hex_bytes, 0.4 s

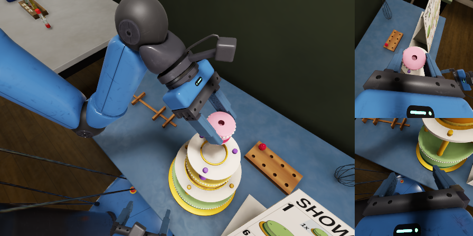R -89 515 16, 14 71 69, 98 0 -20, 94. L 80 296 158, 60 70 -39, -54 0 -84, 53. Base. Camera 669, -2 86 52, 100 2 0

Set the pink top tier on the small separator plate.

8008008008008008000007B18F396E7837F4890891800800800
